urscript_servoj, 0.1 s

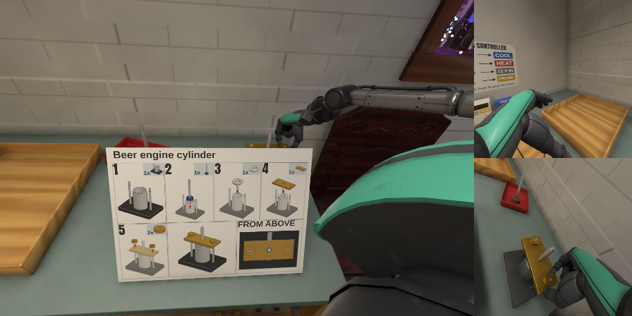R joints 61 107 -76 102 100 -33 -7, 403 -546 142, -1 0 -100, 100 0 -1, 15, tips 15 26 124, 15 68 126, 7 45 70, -10 41 63, -21 39 57. L joints -9 10 12 137 20 -50 36, 485 249 204, 61 -41 -67, -78 -48 -41, 96, tips 15 12 123, 21 -106 124, 4 -106 125, -13 -107 122, -28 -104 102. Torso joints 272. Base. Head -41 37. Camera 107 -57 555, 54 -53 -66, -65 -75 6
servoj([1.0650, 1.8605, -1.3210, 1.7843, 1.7419, -0.5834, -0.1161]) # right
rq_move(215) # right
set_thumb([0.015, 0.026, 0.124]) # right
set_index([0.015, 0.068, 0.126]) # right
set_middle([0.007, 0.045, 0.070]) # right
set_ring([-0.010, 0.041, 0.063]) # right
set_little([-0.021, 0.039, 0.057]) # right
servoj([-0.1630, 0.1713, 0.2135, 2.3856, 0.3441, -0.8736, 0.6230]) # left
rq_move(0) # left
set_thumb([0.015, 0.012, 0.123]) # left
set_index([0.021, -0.106, 0.124]) # left
set_middle([0.004, -0.106, 0.125]) # left
set_ring([-0.013, -0.107, 0.122]) # left
set_little([-0.028, -0.104, 0.102]) # left
set_torso([0.272])
set_base([0.000, 0.000, 0.0000])
set_head([-0.7172, 0.6443])

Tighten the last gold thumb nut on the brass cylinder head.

servoj([1.0647, 1.8603, -1.3203, 1.7838, 1.7410, -0.5841, -0.1152]) # right
rq_move(212) # right
set_thumb([0.005, 0.026, 0.124]) # right
set_index([0.025, 0.067, 0.126]) # right
set_ring([-0.010, 0.041, 0.062]) # right
set_base([0.000, 0.000, -0.0001])
